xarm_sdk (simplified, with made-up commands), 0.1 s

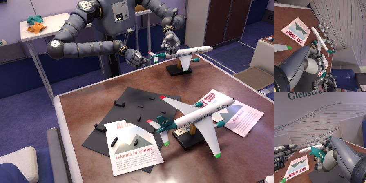R 583 -223 939, 82 40 -42, 57 -68 47, 19, tips 17 22 106, 17 67 107, 7 44 68, -10 41 60, -21 41 54. L 612 -136 990, 16 -99 -6, -90 -17 40, 15, tips 15 -32 125, 24 -62 126, 6 -62 125, -10 -40 66, -21 -39 60. Base. Camera 1184 -828 1444, -59 51 -62, 69 72 -7
right.set_servo_cartesian([583.1, -222.6, 938.5, 131.8, -51.3, 81.0])
right.set_gripper_position(166)
right.move_thumb(16.6, 22.0, 106.2)
right.move_index(17.2, 67.2, 107.5)
right.move_middle(6.5, 44.2, 68.0)
right.move_ring(-10.1, 41.3, 59.7)
right.move_little(-21.3, 40.6, 54.1)
left.set_servo_cartesian([612.0, -135.9, 989.9, 98.1, -66.0, 1.9])
left.set_gripper_position(136)
left.move_thumb(14.5, -31.8, 124.8)
left.move_index(23.5, -62.0, 125.7)
left.move_middle(6.3, -62.4, 125.2)
left.move_ring(-9.7, -40.5, 66.1)
left.move_little(-21.3, -38.6, 60.0)
base.move(0.0, 0.0, 0.0)

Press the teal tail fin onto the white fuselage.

right.set_servo_cartesian([597.7, -207.0, 951.6, 129.9, -57.8, 75.5])
right.set_gripper_position(148)
right.move_thumb(16.4, 23.5, 105.7)
right.move_index(17.7, 64.2, 106.2)
right.move_middle(6.5, 44.2, 67.6)
right.move_ring(-10.3, 41.4, 59.3)
right.move_little(-21.2, 40.6, 53.5)
left.set_servo_cartesian([611.9, -136.0, 990.0, 98.0, -66.0, 1.9])
left.move_thumb(14.7, -31.8, 124.7)
left.move_index(23.5, -62.1, 125.7)
left.move_ring(-9.8, -40.3, 65.5)
left.move_little(-21.0, -38.6, 60.0)
